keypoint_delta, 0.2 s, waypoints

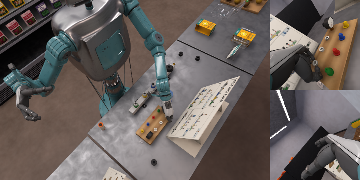R -393 548 304, 99 -6 -15, -16 -2 -99, 96, tips 15 -12 123, 21 106 124, 4 106 125. L 102 1025 430, 0 100 -1, -34 1 94, 15, tips 17 -26 107, 17 -68 108, 7 -43 74. Base. Camera 1049, -8 85 52, 100 9 0

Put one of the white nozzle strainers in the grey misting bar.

R500500500 L500501500503499494498500508t501495500i501505500m500500500
